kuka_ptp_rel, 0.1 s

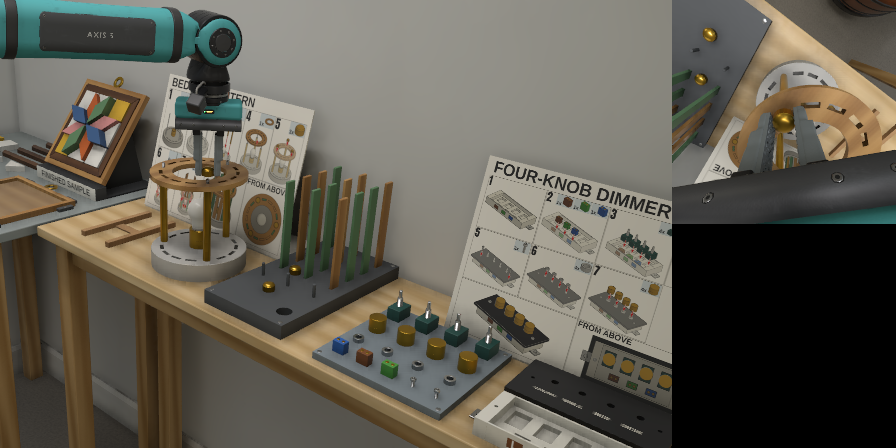R joints 26 2 92 0 86 -62, 615 -266 213, 0 1 -100, -59 81 1, 21. Camera -410 -1042 619, 83 42 -36, 47 -88 7

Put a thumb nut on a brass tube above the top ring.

PTP_REL {A1 -0.05, A2 -0.05, A3 0.31, A4 0.00, A5 -0.26, A6 0.04}
GRIP(10.2)
